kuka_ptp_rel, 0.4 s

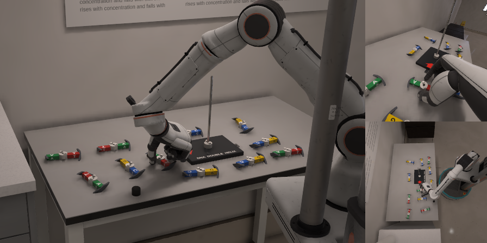R joints -60 42 97 -72 69 149, 517 425 21, 37 19 -91, 44 -90 0, 25, tips 22 34 177, 22 99 178, 9 62 105, -14 57 94, -30 56 85. Torso joints 492. Camera -1015 623 794, 91 -16 -38, -16 -99 3

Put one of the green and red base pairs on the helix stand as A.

PTP_REL {A1 0.01, A2 -0.10, A3 -0.07, A4 0.04, A5 0.12, A6 -0.20}
GRIP(18.6)
SET_thumb({thumb_x 0.1, thumb_y 7.2, thumb_z 0.0})
SET_index({index_x 0.1, index_y -5.9, index_z 0.3})
